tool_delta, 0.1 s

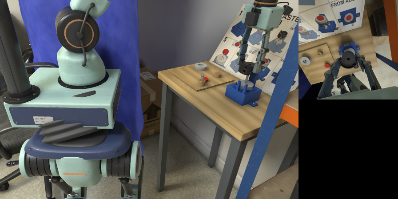R 346 291 725, 0 100 1, 44 1 -90, 59. Base. Camera 1250, 1 52 85, 100 -2 0

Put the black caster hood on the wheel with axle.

R499503507500500497487 B500500500
